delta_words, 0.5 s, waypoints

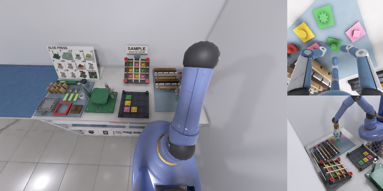R 311 673 428, 0 100 0, -89 0 -45, 33, tips 0 -25 147, 21 12 147, -21 12 147. Base. Head 1 57. Camera 735, 0 84 54, 100 0 0

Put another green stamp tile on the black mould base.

R right 7 down 13 tipaway 0 close 1t500501500i499500500m500500500 B500500500
